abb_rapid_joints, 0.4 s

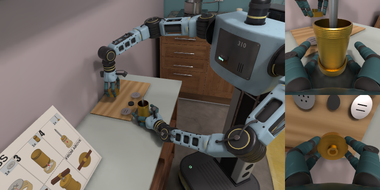R joints 81 54 -92 75 87 -79 -38, 546 -358 91, 1 0 -100, 50 87 0, 49, tips 19 -32 130, 19 33 131, -19 35 131, -19 -33 131. L joints 50 13 -97 70 18 19 124, 438 -183 31, 17 -97 -17, -98 -18 0, 95, tips 19 55 131, 19 -56 131, -19 -38 134, -19 38 133. Torso joints 708. Base. Camera 672 512 694, -26 -76 -60, -93 36 -6
T_ROB_R: MoveAbsJ [81.5,53.8,-92.1,75.3,87.0,-79.4,-38.1], vmax, fine, tool0;
T_ROB_R: g_MoveTo 49.3;
T_ROB_R: Set_thumb [19.3,-32.3,130.1];
T_ROB_R: Set_index [18.6,33.2,130.9];
T_ROB_R: Set_middle [-18.6,34.6,131.1];
T_ROB_R: Set_ring [-18.6,-33.3,130.9];
T_ROB_L: MoveAbsJ [49.8,13.0,-97.0,70.4,17.9,19.4,123.6], vmax, fine, tool0;
T_ROB_L: g_MoveTo 94.8;
T_ROB_L: Set_thumb [18.6,55.4,131.0];
T_ROB_L: Set_index [18.6,-55.5,131.3];
T_ROB_L: Set_middle [-18.6,-38.2,133.8];
T_ROB_L: Set_ring [-18.6,38.1,133.3];
Set_torso [708.3];
Set_base [0.0,0.0,0.0];

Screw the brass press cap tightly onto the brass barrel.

T_ROB_R: MoveAbsJ [85.0,56.5,-91.1,92.7,86.9,-84.7,-66.7], vmax, fine, tool0;
T_ROB_R: g_MoveTo 34.4;
T_ROB_R: Set_thumb [18.8,-8.7,123.1];
T_ROB_R: Set_index [18.6,-4.4,117.2];
T_ROB_R: Set_middle [-18.6,-4.6,116.7];
T_ROB_R: Set_ring [-18.6,4.9,117.0];
T_ROB_L: MoveAbsJ [49.9,13.2,-97.0,70.6,17.9,19.2,123.6], vmax, fine, tool0;
T_ROB_L: g_MoveTo 95.4;
T_ROB_L: Set_thumb [18.6,55.9,131.2];
T_ROB_L: Set_index [18.6,-55.7,130.9];
T_ROB_L: Set_middle [-18.6,-17.7,131.1];
T_ROB_L: Set_ring [-18.6,19.2,131.0];
